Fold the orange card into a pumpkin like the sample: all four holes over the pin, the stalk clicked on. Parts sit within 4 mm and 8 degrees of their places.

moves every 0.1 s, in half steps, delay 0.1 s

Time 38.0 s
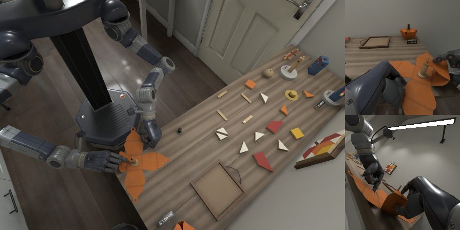C562 R464687293580560495560420496022t515521625i516573626m506544574r490540566l479539559e339647311 L483698313463582456423500564000t521456580i517451625m506457575r490460566l478462560e504687423

R503498490500478500500i499500500e546474491 L468502508500478500500
R504498492500482500500 L472502506500482500500
R500498492500488500500 L480502503500488500500
R494498494 L490502503i499500500
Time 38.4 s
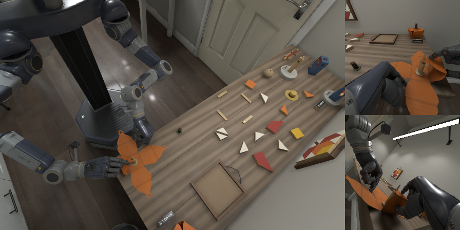C562 R465687290580560509560420507022t515521625i515573626m506544574r490540566l479539559e349639309 L477698315472582450413500550000t521456580i518454624m506457575r490460566l478462560e500688418

R490492499 L496496504502498502500
R488484501 L504488506
R476480507500508500500 L504480502500500500500i500499500
R459484520500520500500 L496474496
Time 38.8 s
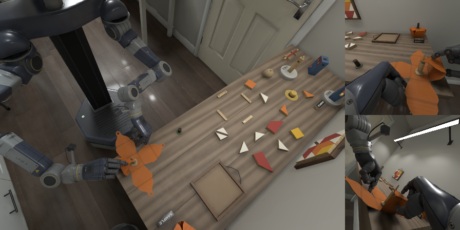C562 R463685289579560511559420508022t515521625i515573626m506544574r490540566l479539559e349638310 L476697315473582450412499547000t521456580i517453624m506457575r490460566l478462560e500688417

R450496537500528500500 L485476491
R455508551500530500500e411546529 L481486489
R471510546500520500500e435552526 L485494491i500498501
R489504525500508500500e471534514
